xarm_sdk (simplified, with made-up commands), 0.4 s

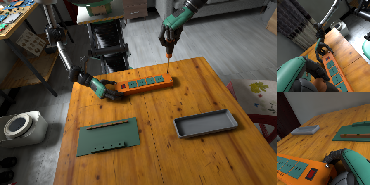R 467 48 704, -20 81 -55, 97 24 0, 68, tips 15 6 124, 23 90 125, 6 88 125, -10 43 56, -22 42 51. L 427 313 896, 2 -4 -100, -6 100 -4, 24, tips 14 -27 124, 23 -65 125, 6 -67 126, -10 -43 56, -21 -38 54. Base. Camera 961 143 1237, -64 0 -77, 13 99 -10
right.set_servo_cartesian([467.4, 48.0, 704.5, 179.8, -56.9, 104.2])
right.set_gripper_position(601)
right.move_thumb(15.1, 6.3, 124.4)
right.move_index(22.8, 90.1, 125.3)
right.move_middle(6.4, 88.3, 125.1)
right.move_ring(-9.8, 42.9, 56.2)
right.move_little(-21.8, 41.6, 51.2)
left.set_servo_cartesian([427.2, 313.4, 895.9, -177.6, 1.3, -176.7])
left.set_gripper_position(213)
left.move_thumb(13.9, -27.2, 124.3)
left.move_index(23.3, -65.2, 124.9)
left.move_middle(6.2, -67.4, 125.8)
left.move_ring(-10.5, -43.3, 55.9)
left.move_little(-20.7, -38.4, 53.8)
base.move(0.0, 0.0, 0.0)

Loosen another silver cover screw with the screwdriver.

right.set_servo_cartesian([467.6, 47.9, 704.6, 180.1, -56.9, 104.0])
right.set_gripper_position(473)
right.move_thumb(17.7, 36.2, 120.5)
right.move_index(21.6, 74.0, 125.1)
right.move_middle(6.4, 71.7, 122.4)
right.move_ring(-10.1, 42.4, 56.0)
right.move_little(-21.3, 41.1, 51.5)
left.set_servo_cartesian([426.2, 309.4, 892.7, -177.8, 1.7, -130.6])
left.set_gripper_position(83)
left.move_thumb(16.9, -54.4, 115.1)
left.move_index(21.6, -53.6, 120.9)
left.move_middle(5.7, -52.2, 119.9)
left.move_ring(-10.6, -43.4, 55.5)
left.move_little(-19.8, -38.4, 54.0)
base.move(-0.1, -0.2, 0.0)
